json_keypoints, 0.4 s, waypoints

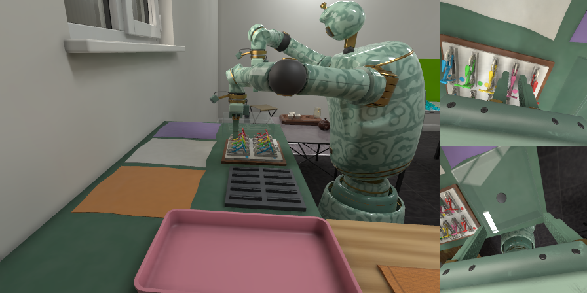R 495 -74 196, 0 0 -100, 0 -100 0, 106. L 552 175 51, 1 6 -100, 9 -99 -6, 19. Base. Camera 441 1092 346, 17 -92 -35, -98 -18 1
{"right": {"points": [495.2, -73.8, 316.3, 494.8, -10.8, 196.3, 495.1, -136.8, 196.3]}, "left": {"points": [550.6, 167.5, 171.0, 553.4, 155.5, 50.1, 550.0, 194.1, 52.4]}, "base": [0.0, 0.0, 0.000]}

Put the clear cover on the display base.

{"right": {"points": [500.6, -70.4, 304.6, 499.0, -11.0, 184.5, 502.0, -130.3, 184.8]}, "left": {"points": [549.8, 171.3, 228.6, 552.8, 159.5, 107.6, 549.3, 198.1, 110.0]}, "base": [0.1, -0.1, 0.000]}
